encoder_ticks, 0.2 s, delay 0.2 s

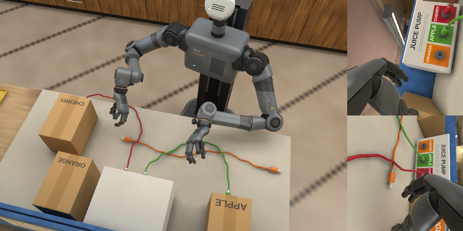R joints 4 53 -2 132 43 -71 -35, 551 -310 99, 51 -40 -76, 53 84 -8, 60, tips 17 9 124, 27 85 125, 6 85 125, -13 40 66. L joints 28 43 -48 124 -28 -80 35, 588 152 150, 64 52 -56, -76 39 -52, 60, tips 17 -9 124, 27 -86 125, 6 -85 125, -13 -40 67. Torso joints 565. Base. Camera 1124 301 1359, -48 -24 -84, -45 89 0
2095,2646,2023,3548,2535,1244,1644,60,17,9,124,27,85,125,6,85,125,-13,40,66,2370,2535,1503,3455,1724,1140,2449,60,17,-9,124,27,-86,125,6,-85,125,-13,-40,67,565,0,0,2048

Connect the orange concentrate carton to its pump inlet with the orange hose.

2198,2575,1843,3522,2268,1169,1868,60,17,9,124,27,85,125,6,86,125,-13,40,66,2265,2581,1607,3538,1794,1013,2426,61,17,-8,124,27,-86,125,6,-85,125,-13,-40,67,565,0,0,2048
